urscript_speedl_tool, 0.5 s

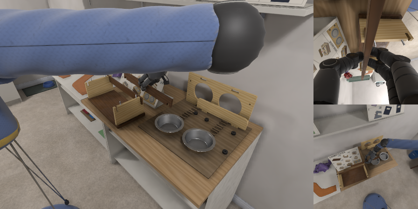R -61 465 877, -50 79 36, -73 -15 -67, 4, tips 0 -14 176, 15 12 178, -15 12 178. Base. Camera 685, 0 56 83, 100 0 0

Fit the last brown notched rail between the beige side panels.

speedl(in_tool([-0.181, 0.157, 0.126, -0.08, 0.00, 0.07]), a=5)
rq_move(255)
set_thumb([0.000, 0.000, 0.000])
set_index([0.000, 0.000, 0.000])
set_middle([0.000, 0.000, 0.000])
set_base([0.000, 0.000, 0.000])
